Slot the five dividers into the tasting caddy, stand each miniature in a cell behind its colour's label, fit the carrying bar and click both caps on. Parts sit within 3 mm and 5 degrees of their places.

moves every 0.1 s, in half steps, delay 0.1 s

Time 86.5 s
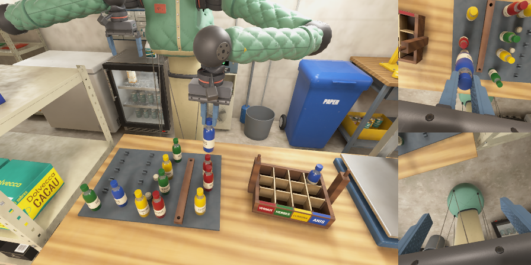C538 R423563465500600500402500518110e302530489 L509584367500600500403500525020e605541448

L601476457e522482513
L604476461
L601480466
L604484469
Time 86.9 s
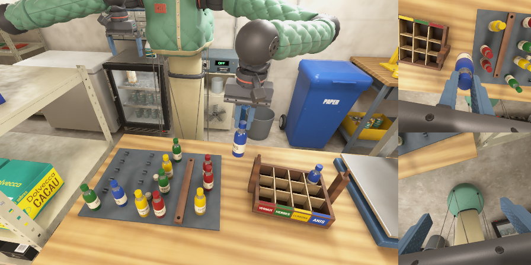C538 R423563465500600500402500518110e302530489 L535579357500600500403500525020e615536455

L605492473
L604502477e515492513
L606514481e519494518
L603524486
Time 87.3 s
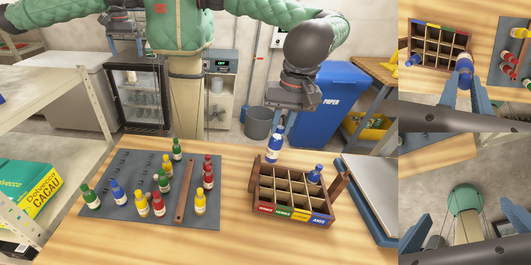C538 R423563465500600500402500518110e302530489 L555580351500600500403500525020e620534459

L602534490
L603536494
L600536497
L597534500
